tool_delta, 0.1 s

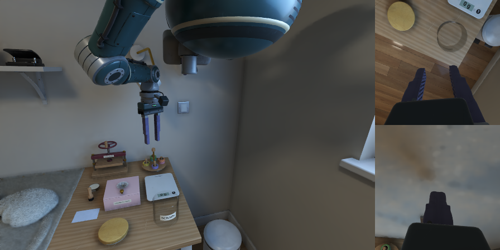R -15 21 1218, -24 58 78, 95 0 30, 0. L -125 244 600, 0 100 0, 68 0 73, 34. Camera 647, 0 30 95, 100 -2 0

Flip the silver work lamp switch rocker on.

R480500514 L500500525
